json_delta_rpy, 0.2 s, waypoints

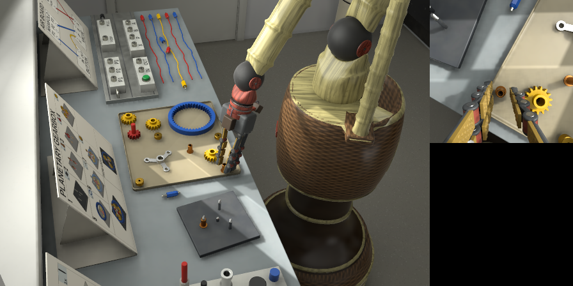R 346 289 36, 15 21 -97, 81 -58 0, 29. Base. Camera 265 1357 1085, 8 -73 -67, -99 -14 4

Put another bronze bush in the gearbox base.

{"arm": {"position": {"x": 0.3, "y": 0.0, "z": 0.2}, "grip": 0.00}, "base": {"forward": -0.1, "left": -0.1, "turn_left": 0.0}}
